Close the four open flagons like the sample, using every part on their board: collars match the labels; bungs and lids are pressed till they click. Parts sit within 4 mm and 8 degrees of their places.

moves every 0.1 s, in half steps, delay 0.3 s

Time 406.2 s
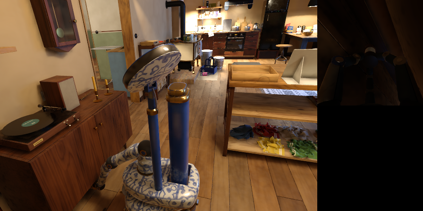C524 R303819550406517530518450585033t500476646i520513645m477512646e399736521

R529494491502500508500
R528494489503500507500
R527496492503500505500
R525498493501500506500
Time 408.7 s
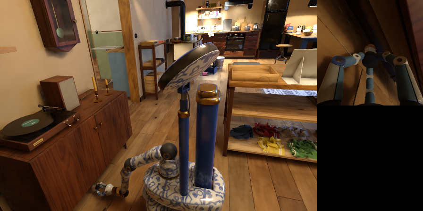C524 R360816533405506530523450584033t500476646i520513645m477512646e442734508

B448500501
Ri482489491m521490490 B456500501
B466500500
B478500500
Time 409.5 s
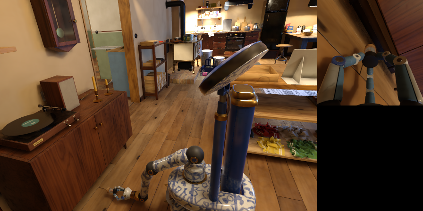C524 R394816522405506529522450584033t500477646i520513646m477513646e476734498

hold
R504476498502500504500
R507450497501500506500
R509426496502500508500
R512414497502500510500
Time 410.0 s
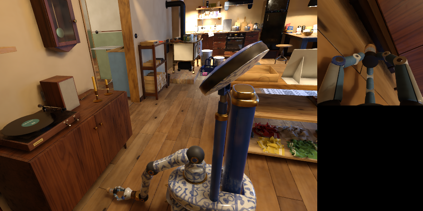C524 R394816522405506529523450584033t500477646i520513646m477513646e475733498

R516402497503498512500
R518396496503498512500i480489490m520488490
R517392494505500511500
R515392495504500514500
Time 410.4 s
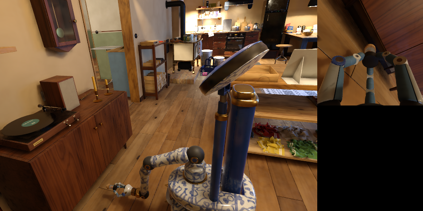C524 R397797522404500529525450583033t500477646i520513646m477513646e469717501

R517392494504500514500
R518392496504500514500e493420499
R517390494504498514500
R517392494504498514500
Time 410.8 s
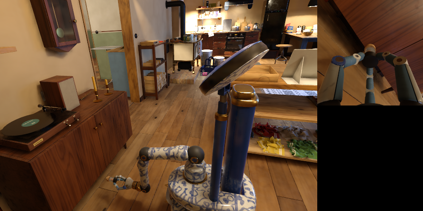C524 R400778521405493529528450582033t500477646i520513646m477512646e466698502

R518392496504500514500
R517392494503500512500
R517392494503500512500e514418491
R519394493503500512500e516420488
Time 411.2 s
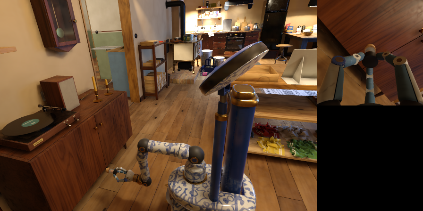C524 R404755520405485528532451581033t500477646i520513646m477512646e466681502

R520396495503498512500
R518398496502498510500
R516404497503500507500
R515412495
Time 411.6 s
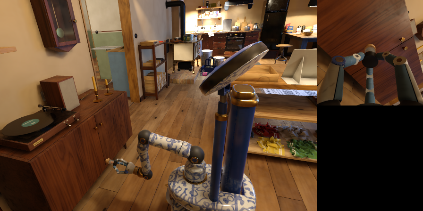C524 R408733518406478528535451580033t500477646i520513646m477512646e470663500

R515416495501500502500
R514416498
R514414498
R514416496
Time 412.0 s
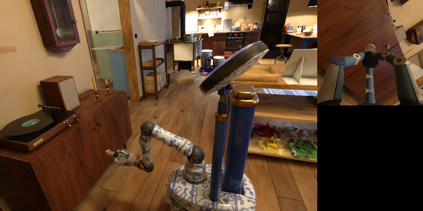C524 R412713518407474527537452579033t500477646i520513646m477512646e478646498

R515416495
R514416498
R514420498
R514428498
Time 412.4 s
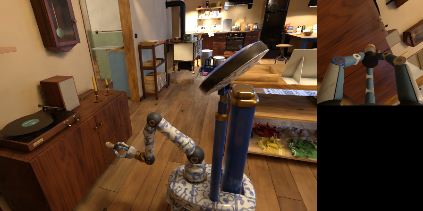C524 R415696517407474527537452580033t500477646i520513646m477512646e491630495

R510440498i481488490m521490490
R508456498
R504474500
hold
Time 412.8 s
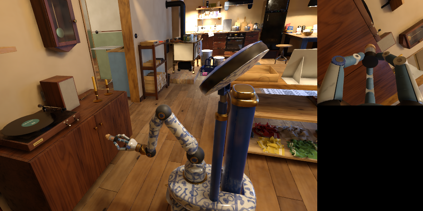C524 R418680516407474527537452580033t500477646i520513646m477512646e505618491

hold
hold
R500498500
R500494500e497494495
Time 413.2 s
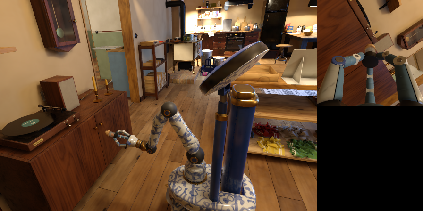C524 R418675516407474527537452580033t500477646i520512646m477513646e508616489

R500488500e497488495
R499480498e499480498
R500474500e500474500
R500466500e498466501
R500460500e498460501
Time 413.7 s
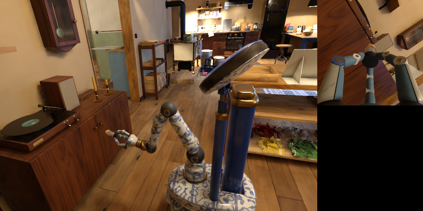C524 R418673516407474527537452580033t500477646i520512646m477513646e508614489

R500456500e500456500
R500450500e505454497
R500446500t500515494i480489490m520488490e510452498
R500450500e508454498
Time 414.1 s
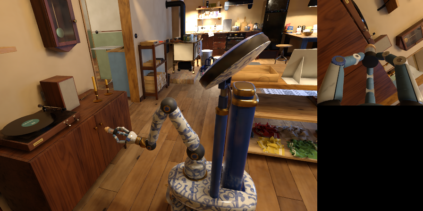C524 R418664516407474527537452580033t500477646i520512646m477513646e508606489

R500458500e502458499
R500460500e500460500
R500458500e500460500
R500460500e498460501
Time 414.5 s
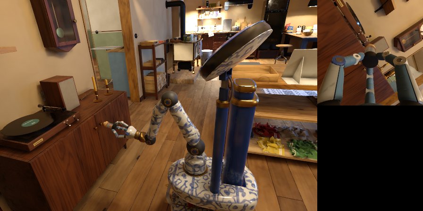C524 R418655516407474527537452580033t500476646i520513646m477512646e510596488

R500460500e498458501
R500460500e498458501
R500456500e500458500
R500458500e500458500
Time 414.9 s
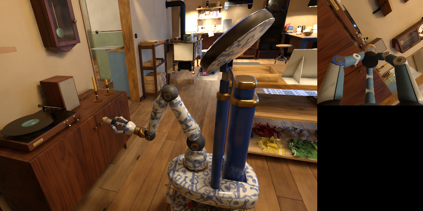C524 R418646516407474527537452580033t500476646i520513646m477512646e509588488

R500460500e498460501
R500462500e497460499
R500456500e502458499
R500456500e502456499
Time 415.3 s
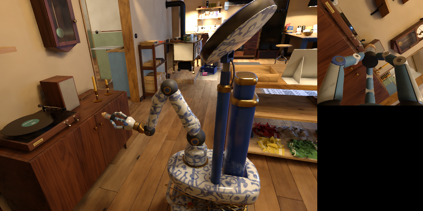C524 R418637516407474527537452580033t500476646i520513646m477512646e509579488

R501456502e500458500
R500460500i481488490m521490490e498458501
R502458499e498458501
R500456500e500456500
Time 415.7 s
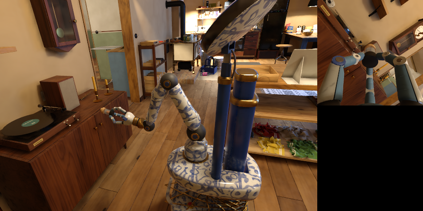C524 R418629516407474527537452580033t500476646i520513646m477512646e510570488

R500456500e500456500
R500458500e498458501
R500456500e500456500
R500456500e500458500
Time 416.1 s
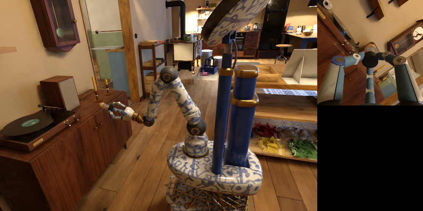C524 R418619516407474527537452580033t500476646i520512646m477512646e509561488

R500456500e502456499
R500458500e500458500
R500456500e500458500
R500460500e498458501
